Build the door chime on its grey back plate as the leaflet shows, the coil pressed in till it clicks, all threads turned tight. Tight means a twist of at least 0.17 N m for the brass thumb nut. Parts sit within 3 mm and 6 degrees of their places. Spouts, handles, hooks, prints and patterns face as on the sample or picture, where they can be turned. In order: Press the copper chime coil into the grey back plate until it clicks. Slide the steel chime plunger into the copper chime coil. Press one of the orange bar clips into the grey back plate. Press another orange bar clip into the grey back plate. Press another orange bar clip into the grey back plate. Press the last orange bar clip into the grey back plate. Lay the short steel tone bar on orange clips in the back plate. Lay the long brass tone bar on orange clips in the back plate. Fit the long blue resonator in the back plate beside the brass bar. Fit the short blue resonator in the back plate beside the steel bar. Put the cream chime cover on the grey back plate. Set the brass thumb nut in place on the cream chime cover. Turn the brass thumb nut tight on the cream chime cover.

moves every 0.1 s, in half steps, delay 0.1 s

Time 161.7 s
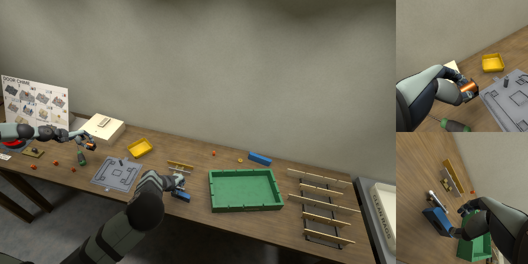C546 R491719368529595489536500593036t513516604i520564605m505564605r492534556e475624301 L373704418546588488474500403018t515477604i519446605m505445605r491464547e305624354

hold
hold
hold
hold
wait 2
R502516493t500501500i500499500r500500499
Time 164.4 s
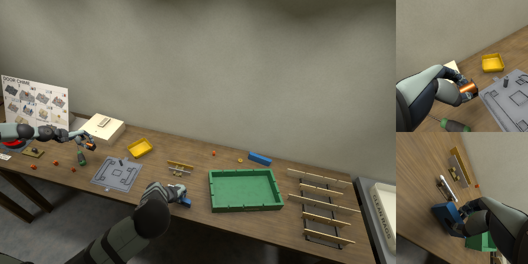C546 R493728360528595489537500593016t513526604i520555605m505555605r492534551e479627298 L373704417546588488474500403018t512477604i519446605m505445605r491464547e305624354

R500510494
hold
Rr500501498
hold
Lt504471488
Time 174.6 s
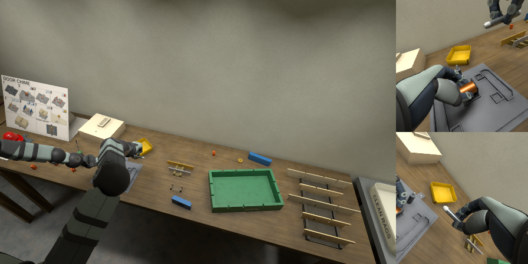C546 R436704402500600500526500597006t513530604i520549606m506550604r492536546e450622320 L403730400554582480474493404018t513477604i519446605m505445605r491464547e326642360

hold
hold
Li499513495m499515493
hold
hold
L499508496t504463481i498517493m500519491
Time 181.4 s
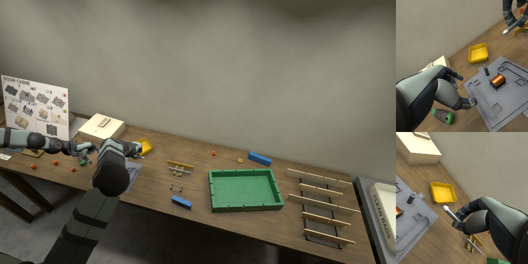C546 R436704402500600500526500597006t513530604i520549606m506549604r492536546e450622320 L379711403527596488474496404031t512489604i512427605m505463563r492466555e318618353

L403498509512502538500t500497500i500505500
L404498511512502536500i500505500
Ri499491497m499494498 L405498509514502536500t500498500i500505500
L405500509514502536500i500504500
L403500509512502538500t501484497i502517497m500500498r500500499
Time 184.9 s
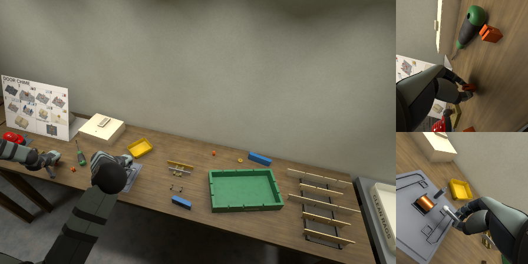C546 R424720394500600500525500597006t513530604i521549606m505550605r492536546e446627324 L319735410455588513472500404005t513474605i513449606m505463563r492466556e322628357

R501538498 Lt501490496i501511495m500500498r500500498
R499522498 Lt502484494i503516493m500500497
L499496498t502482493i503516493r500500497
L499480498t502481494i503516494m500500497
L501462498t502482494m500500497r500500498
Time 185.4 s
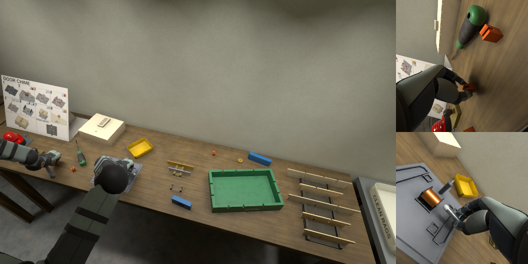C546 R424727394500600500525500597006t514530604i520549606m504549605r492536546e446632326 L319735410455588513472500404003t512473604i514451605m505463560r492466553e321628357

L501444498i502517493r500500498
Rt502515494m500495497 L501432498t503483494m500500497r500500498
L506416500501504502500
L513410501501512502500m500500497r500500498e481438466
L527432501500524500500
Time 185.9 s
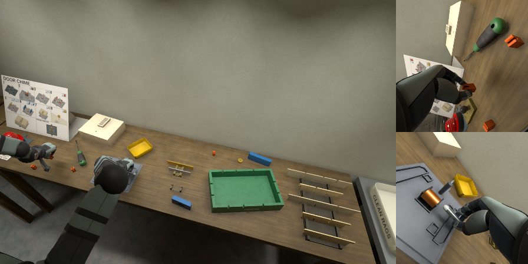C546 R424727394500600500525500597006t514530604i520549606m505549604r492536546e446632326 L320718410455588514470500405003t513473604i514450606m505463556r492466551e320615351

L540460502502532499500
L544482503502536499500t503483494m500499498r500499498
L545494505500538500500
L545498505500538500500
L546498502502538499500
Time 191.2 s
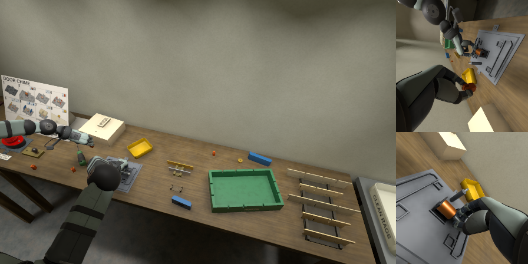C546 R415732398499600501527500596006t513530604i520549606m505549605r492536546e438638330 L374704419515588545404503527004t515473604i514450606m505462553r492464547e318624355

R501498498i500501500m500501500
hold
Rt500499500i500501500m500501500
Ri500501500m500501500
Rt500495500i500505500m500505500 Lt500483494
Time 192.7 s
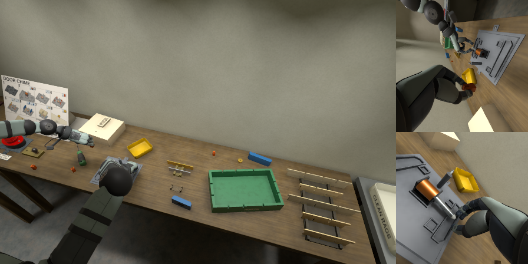C546 R429732393499600501527500596020t513523604i520556605m506556605r492534555e448636326 L374704419515588545404503527004t514473604i514450606m505462553r492464547e318624355

R493498481
R480500493
R477500500
R480498503
R476498502i501500501
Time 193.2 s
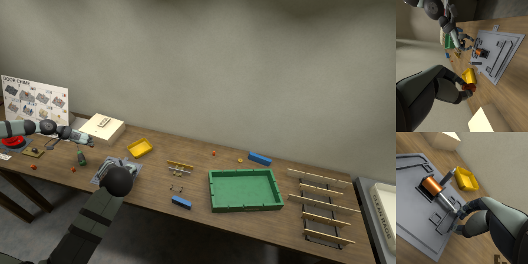C546 R427732391499600501527500596020t513523604i519555605m506556605r492534555e449635326 L374704419515588545404503527004t514473604i514450606m505462553r492464547e318624355

R474498503
R476500502
R476500502
R480500503
R486500502
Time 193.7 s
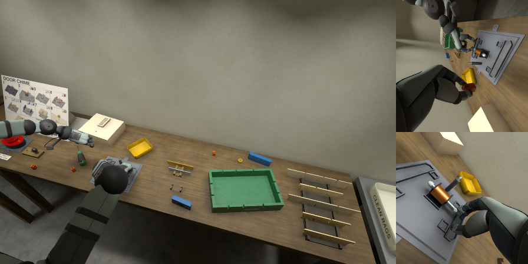C546 R421732392499600501527500596020t513523604i520555606m506556605r492534555e445635327 L374704419515588545404503527004t514473604i514450606m505462553r492464547e318624355

hold
R499498496
hold
hold
hold
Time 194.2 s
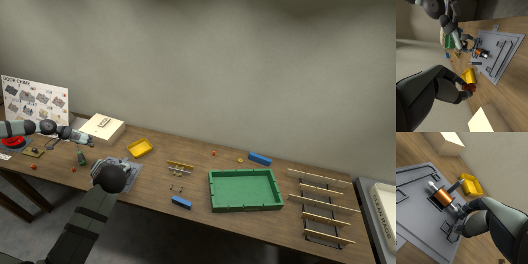C546 R420732392499600501527500596020t513523604i520555606m506556605r492534555e443636328 L374704419515588545404503527004t514473604i514450606m505462553r492464547e318624355

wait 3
R507484496 L527514491
R515466494t500498500i500502499m500501500 L552528484
R513450494t500495500i500505499m500505500 L566530482
R510438497t500493500i500507500m500507500e513468486 L564520483500498500500
R512422499499498498500 L546512486
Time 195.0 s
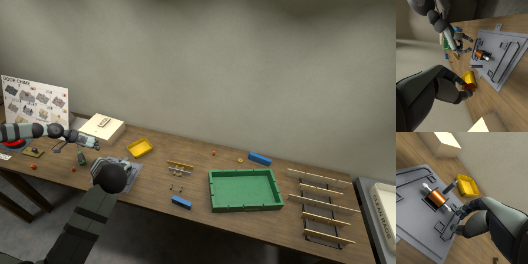C546 R422725392499600501527500596025t513521604i520558605m506558605r492534555e446629325 L384710417515588545404503527004t514473604i514450606m505462553r492464547e326627356

R525414502498496494500 L528504490
R556438508499492488500 L527512491
R589470514497488482500 L530524490
R608494517497486480500 L525540491
R612498516497486480500 L512548497
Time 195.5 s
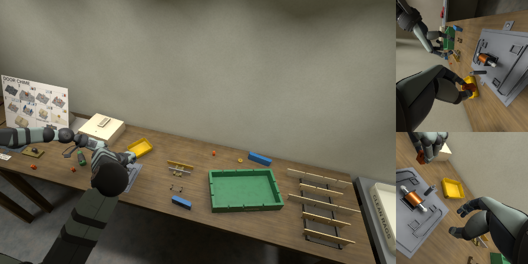C546 R433710393507600500522499598034t513516604i520562606m506563605r492534555e450621320 L392713415515588545404503526004t514473604i514450606m505462553r492464547e330630356

R609498514496486478500 L501552498
R607492515498486478500 L497550497
R605490513498486478500e525518493 L495546495
R605488513499486480500 L497536497
R607488513501486479500 L499522496
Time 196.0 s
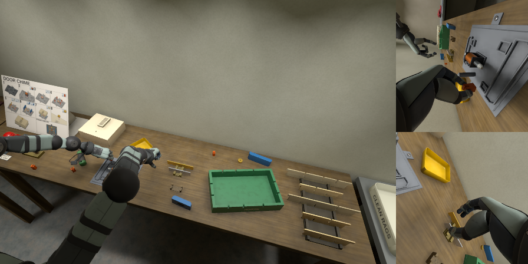C546 R463709398526597498509499600034t513516604i520562606m506563605r492534555e458622316 L394727415515588545404503526004t514473604i514450606m505462553r492464547e333641358

R607484513501484479500
R603482512501486479500
R592482513501488481500
R570486508500490485500
R547490504499492490500 L498498499
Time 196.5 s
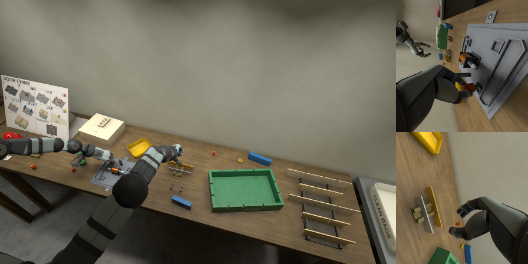C546 R492705402543590502496499600034t513516604i520562606m506563605r492534555e463626315 L394730414515588545404503526004t514473604i514450606m505462553r492464547e333643359

R523494500500496494500
hold
hold
hold
R498498499
hold
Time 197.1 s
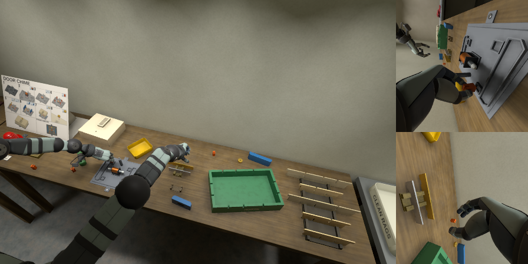C546 R499704403547588504492500600034t513516604i520562606m506563605r492534555e463628315 L394730415515588545404503526004t514473604i514450606m505462553r492464547e333643359

L497498497
hold
hold
L498498499
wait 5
L498506501501500502500t501485495i502516494
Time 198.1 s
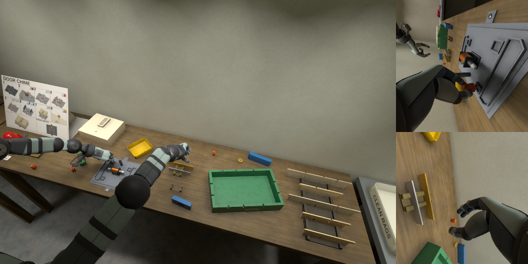C546 R499704403547588504492500600034t513516604i520562606m506563605r492534555e463628315 L393730415515588545404503526004t514473604i514450606m505462553r492464547e333643359

L499514502500500506500i502515494
L501516502t501486495
L499510498t501487496i503514495
L498504499
L497502497i502513495
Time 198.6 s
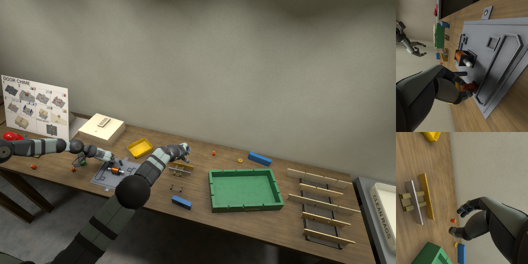C546 R499704403547588504492500600034t513516604i520562606m506563605r492534555e463628315 L394733416512589545404500526004t514473604i514450606m505462553r492464547e334646359

hold
hold
hold
Lt501491497i502510497
Lt500497499i500503499
L497498497t500501500i500499500
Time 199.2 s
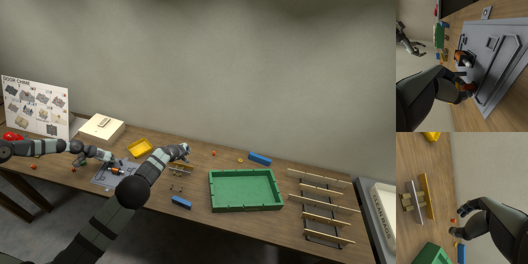C546 R499704403547588504492500600034t513516604i520562606m506563605r492534555e463628315 L394733415512589545404500526004t513473604i513450605m505462553r492464547e334646359

hold
Lt500501500
Li500499500
Lt501503500i500497500
Lt500504500i499495499m500501502r500501502
Lm500502504r500502505
Lt500501500i500498500m500501507r500502506
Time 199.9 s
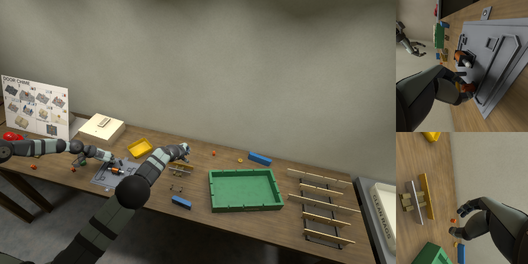C546 R499704403547588504492500600034t513516604i520562606m506563605r492534555e463628315 L393733415512589544404500526010t513477605i513446606m505462553r492464547e334646359

Lr500501505
Lr500500504
Lm500500502
Lm500500502
L499496498r500500501
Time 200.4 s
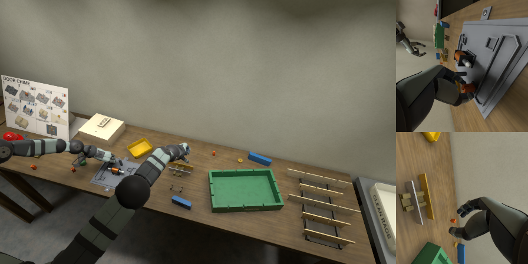C546 R499704403547588504492500600034t513516604i520562606m506563605r492534555e463628315 L393733415512589544404500526012t513478605i513443606m505464560r492466555e334646359

L499484498m500500502
L496472499
L482474501
L472484503
L476498502
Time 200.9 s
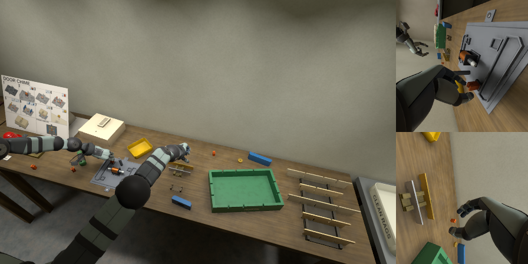C546 R499704403547588504492500600034t513516604i520562606m506563605r492534555e463628315 L391729416512589545403500526012t513478605i513443606m505464562r492466555e333642358

L484510500
L491516498
L495516497
L497516495
L495518495
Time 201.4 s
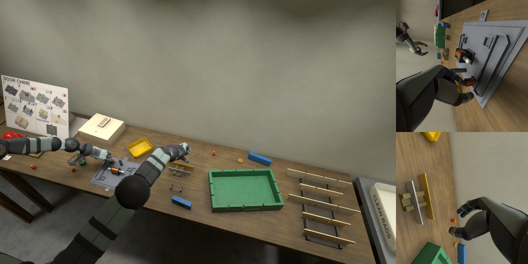C546 R499704403547588504492500600034t513516604i520562606m506563605r492534555e463628315 L389731416513588545404501526011t513478605i513444605m505464562r492466555e331644359

hold
L495518497
hold
hold
Li500499500
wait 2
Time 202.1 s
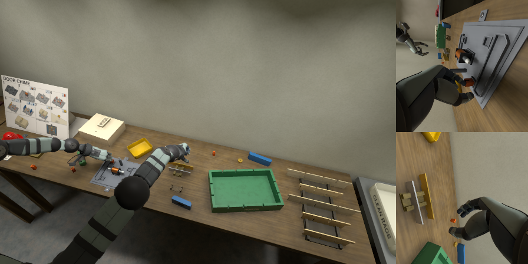C546 R499704403547588504492500600034t513516604i520562606m506563605r492534555e463629315 L389731416514588545404502527011t513478605i512444605m505464562r492466555e331645359

hold
Li500498501
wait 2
L495506497
L495498497
L497490497i501499501
L499482496
L499484496
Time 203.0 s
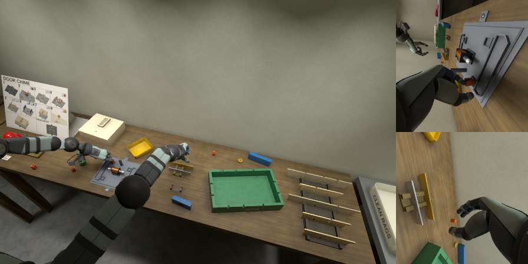C546 R499704403547588504492500600034t513516604i520562606m506563605r492534555e463628315 L389729416512589544404500526012t513478605i513442606m505464562r492466555e331642359

Li500502500
Li499502499
hold
hold
hold
hold
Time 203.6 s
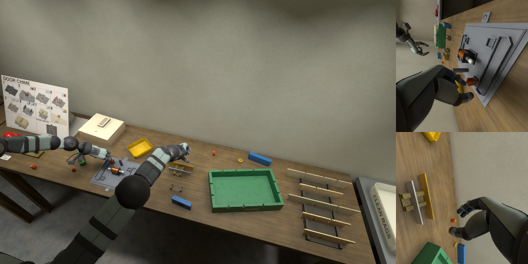C546 R499704403547588504492500600034t513516604i520562606m506563605r492534555e463628315 L389729416512589544404500526011t513478605i512444605m505464562r492466555e331641359

hold
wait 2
L498470499t499504500i500496500e494486500
L497440497i500495500e488460495
L488416495500494500500t500504500e484434488
L477416490500486500500t500502500
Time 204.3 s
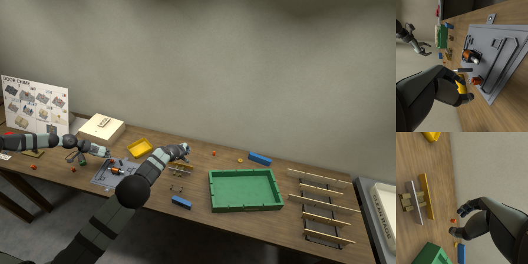C546 R499704403547588504492500600034t513516604i520562606m506563605r492534555e463628315 L389723416512589545404500526015t512480605i513441605m505464562r492466555e330636358

L461440486500474500500
L449472480500464500500
L443492480500460500500
L443498480500462500500
L442500478501462502500
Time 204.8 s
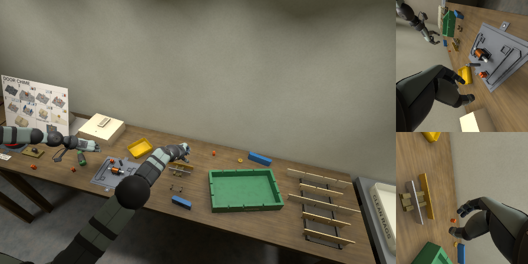C546 R499704403547588504492500600034t513516604i520562606m506563605r492534555e463628315 L378710412501589546400501501018t512482605i513439605m505464562r492466555e324618352

L442500478501460502500
L442498478500460500500
L442498478500462500500
L443500480500462500500
L443502480500460500500
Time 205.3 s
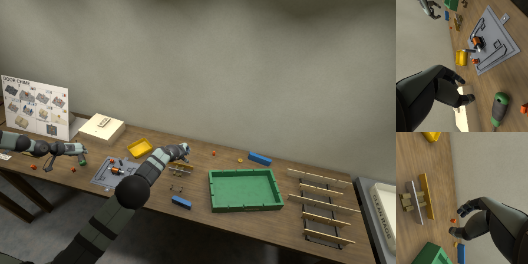C546 R499704403547588504492500600034t513516604i520562606m506563605r492534555e463628315 L363710407484588544406500466018t512482605i513439605m505464562r492466555e320610348

L443510480500460500500
L445524481500464500500
L459540484500472500500
L470552489500480500500
L483552492498488501500
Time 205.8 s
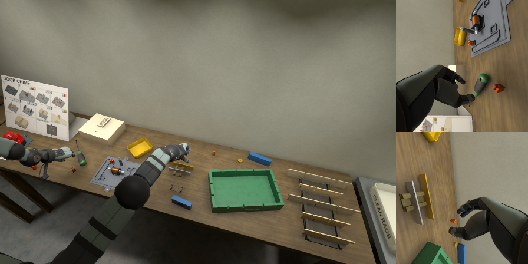C546 R499704403547588504492500600034t513516604i520562606m506563605r492534555e463628315 L348715402471588537422501437018t512482605i513439605m505464562r492466555e320609347

L493544496
L499524496
hold
hold
hold
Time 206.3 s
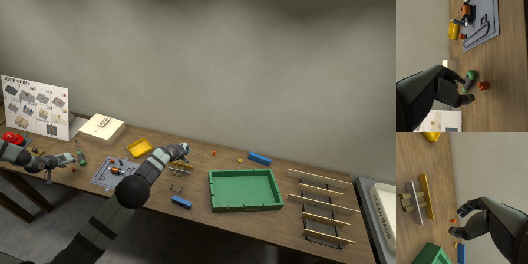C546 R499704403547588504492500600034t513516604i520562606m506563605r492534555e463628315 L346724401469589535426500433018t512482605i513439605m505464562r492466555e322616351

hold
hold
hold
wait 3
L498518499t500499500i500501500
L496538499
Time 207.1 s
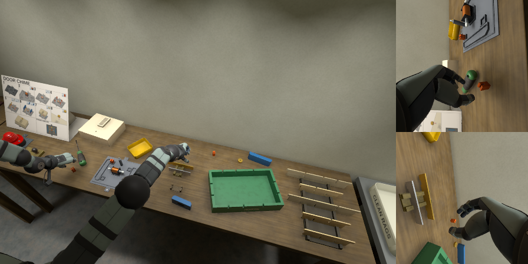C546 R499704403547588504492500600034t513516604i520562606m506563605r492534555e463628315 L346724401469589535425500433018t512482605i513439605m505464562r492466555e322616351

L495542497
L498534499502498499500t500498500i500501500
L499528496t500495500i500505500e499530513
L501524496t500495500
L499514498t500495500i500505500
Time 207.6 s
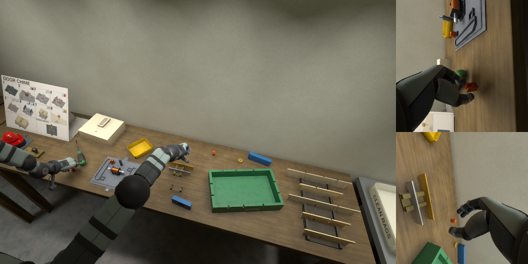C546 R499704403547588504492500600034t513516604i520562606m506563605r492534555e463628315 L346734401469588535426500433013t513479605i513442605m505464562r492466555e323624355

Lt500496500i500505500
Lt500496500i500505500
Lt500496500i501505500
Lt500495500i501505500
Lt500497499i500503499
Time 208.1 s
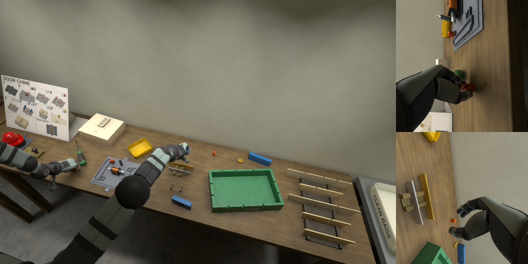C546 R499704403547588504492500600034t513516604i520562606m506563605r492534555e463628315 L346736401469588535426500433005t513474605i513448606m505464562r492466555e323626356

Lt501493498i501507498m500500499r500500499
L498496499t501489496i502511496m500500497r500500497
L498482499t501488496i502512496
L498464499t501487496i502513496m500500497
L499444498t501488496m500500497r500500498
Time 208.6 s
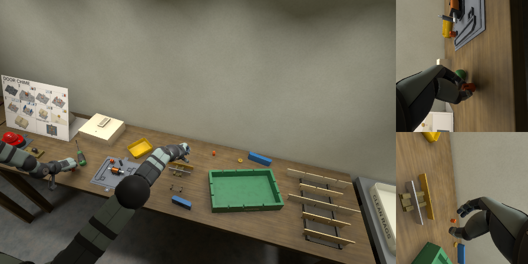C546 R499704403547588504492500600034t513516604i520562606m506563605r492534555e463628315 L346733401469588535426500433003t513472604i513449605m505464560r492466553e323624355

L499428498500502500500r500500498
L507414496500508500500m500500497r500500498
L517410493500514500500
L532430489500524500500m500500497r500500498
L545462484500532500500
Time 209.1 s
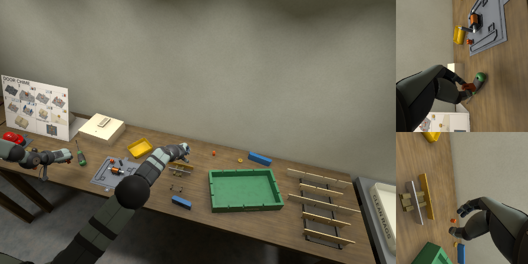C546 R499704403547588504492500600034t513516604i520562606m506563605r492534555e463628315 L349713401472588537421501438003t513472604i513449606m506464556r492466550e320609347

L551486482502538499500
L552496484502540499500m500499498r500499498
L552498484501540498500e493514512
L551498482499538498500e493516512
L551498482499538498500e501518512
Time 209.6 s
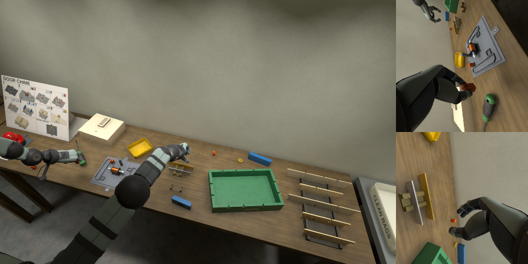C546 R499704403547588504492500600034t513516604i520562606m506563605r492534555e463628315 L363710397487588545405501469004t513472604i513449606m506463553r492465548e319607346

L551498482501538498500r500499499
L547500483501536498500
L540500487500530500500
L530500490500524500500
L526502489499520498500
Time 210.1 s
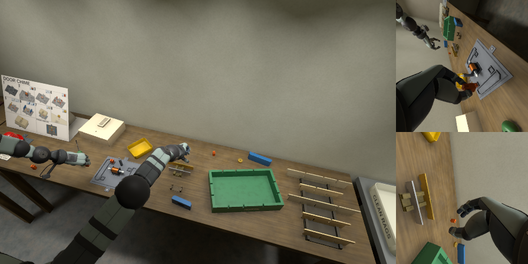C546 R499704403547588504492500600034t513516604i520562606m506563605r492534555e463628315 L376710393502588547400502501004t513472604i513449606m506463553r492464547e320610348

L532510487499524498500
L540522487499530498500
L536536488501526498500
L525546491502518499500
L511552493500510500500
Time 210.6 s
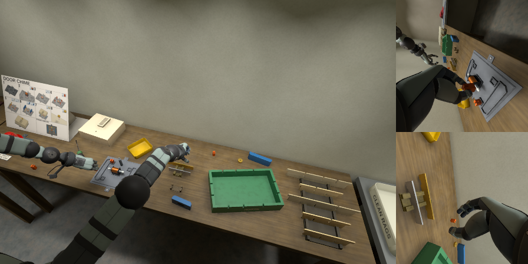C546 R499704403547588504492500600034t513516604i520562606m506563605r492534555e463628315 L386717391513588545403503523004t513472604i513449606m506463553r492464547e325617352

L503552495
R497496497 L499548498
L498540499
L498524499
hold
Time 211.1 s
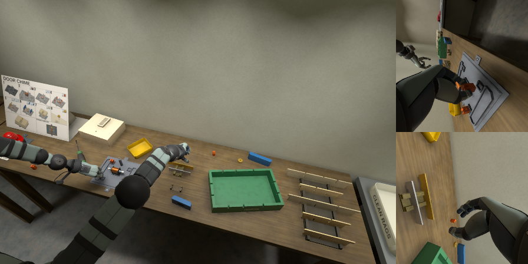C546 R499704403547588504492500600034t513516604i520562606m506563605r492534555e463628315 L387729391515588545403503526004t513472604i513449606m506463553r492464547e328628356

hold
hold
L497498497
hold
Lt502488496
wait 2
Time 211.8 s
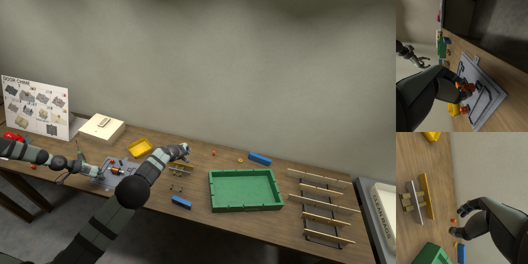C546 R499704403547588504492500600034t513516604i520562606m506563605r492534555e463628315 L387730391515588545403503526004t513472604i513449606m506463553r492464547e328629356

hold
hold
hold
L500508500500502500500
L502516499498502499500
L499518498
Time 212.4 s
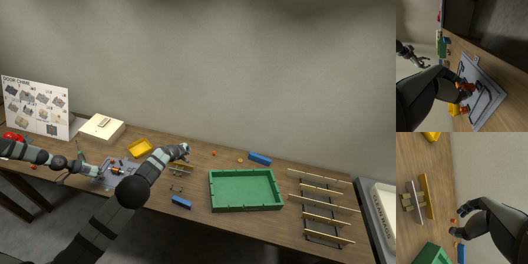C546 R499704403547588504492500600034t513516604i520562606m506563605r492534555e463628315 L387730391515588545403503526004t513472604i513449606m506463553r492464547e328629356

L499514498
hold
hold
hold
hold
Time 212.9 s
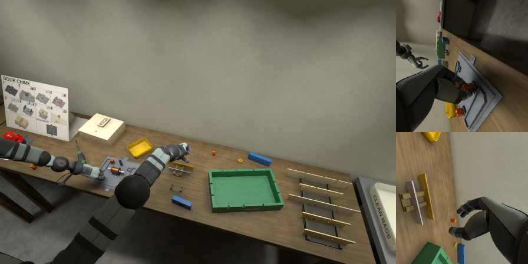C546 R499704403547588504492500600034t513516604i520562606m506563605r492534555e463628315 L387733391515589544404504526004t513472604i513449606m506463553r492464547e328632357

hold
Lt501494499i501507498
Lt501500500i500500501
L498498499t500501500i500499500
hold
Lt500501500i500499499
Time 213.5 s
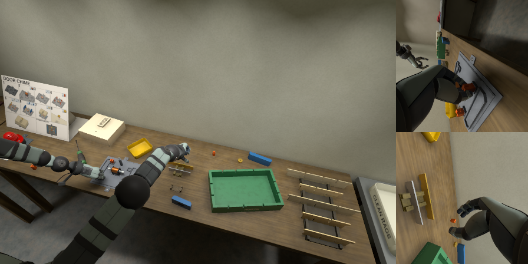C546 R499704403547588504492500600034t513516604i520562606m506563605r492534555e463628315 L387733391515589543404504526006t513474605i513447606m506463553r492464547e328632357

hold
Lt500504500i500496500
Li500496500
Lt500503500m500500502r500501501
Lm500501505r500501504
Lm500501506
